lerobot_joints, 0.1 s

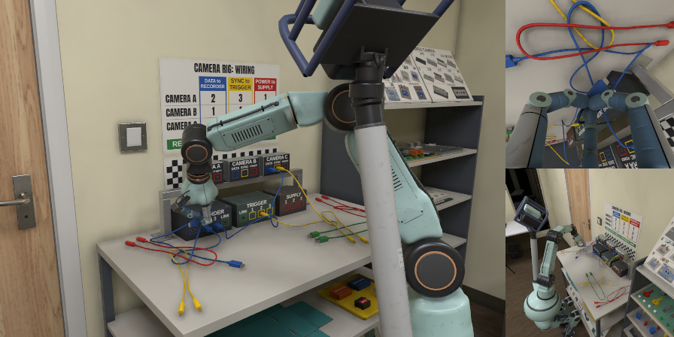R joints -44 14 87 -40 67 67, 474 267 956, 40 -25 -88, 90 -10 43, 1, tips 0 -9 133, 5 3 131, -8 6 133. Torso joints 91. Base. Camera -403 773 1296, 77 -61 -20, -62 -79 0
{"j1.pos": -44.2, "j2.pos": 13.6, "j3.pos": 87.2, "j4.pos": -39.6, "j5.pos": 67.2, "j6.pos": 66.7, "grip.pos": 1, "thumb_x.pos": 0.0, "thumb_y.pos": -9.4, "thumb_z.pos": 132.7, "index_x.pos": 5.5, "index_y.pos": 2.9, "index_z.pos": 130.7, "middle_x.pos": -7.7, "middle_y.pos": 6.1, "middle_z.pos": 133.4, "t1.pos": 90.9, "forward.pos": 0.0, "left.pos": 0.0, "turn_left.pos": 0.0}

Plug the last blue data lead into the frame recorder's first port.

{"j1.pos": -43.1, "j2.pos": 10.8, "j3.pos": 94.5, "j4.pos": -44.6, "j5.pos": 58.3, "j6.pos": 86.9, "grip.pos": 0, "thumb_x.pos": 0.0, "thumb_y.pos": -4.9, "thumb_z.pos": 129.4, "index_x.pos": 2.0, "index_y.pos": 1.0, "index_z.pos": 128.5, "middle_x.pos": -0.9, "middle_y.pos": 0.1, "middle_z.pos": 127.4, "t1.pos": 90.9, "forward.pos": 0.0, "left.pos": 0.0, "turn_left.pos": 0.0}
